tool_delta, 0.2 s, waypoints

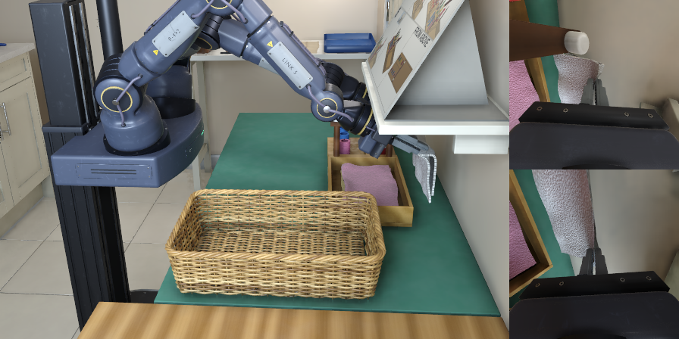R 337 445 1142, 88 46 -11, 45 -89 -6, 4. L 359 446 1322, 88 46 -11, 46 -89 -6, 4. Base. Camera 611, -1 39 92, 100 4 0

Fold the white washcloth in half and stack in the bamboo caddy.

R500499500500500500499 L500499501500500500496 B500500500
